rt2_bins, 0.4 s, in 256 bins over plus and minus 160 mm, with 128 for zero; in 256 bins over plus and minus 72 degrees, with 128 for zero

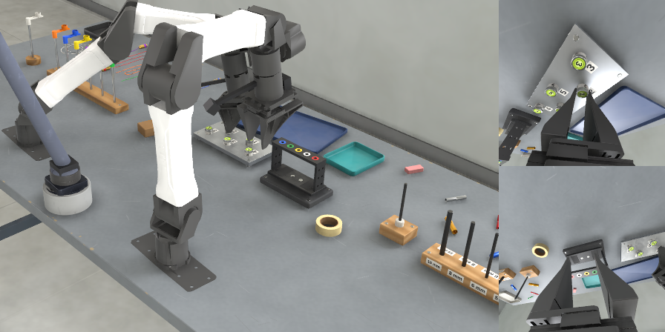R 308 -255 162, 17 0 -99, 1 100 0, 42. L 452 9 37, 10 -18 -98, 86 52 -1, 19. Camera -579 -1245 885, 57 65 -51, 76 -65 3

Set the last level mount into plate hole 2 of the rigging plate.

0 128 128 128 128 128 128 112 126 128 127 137 125 45 203
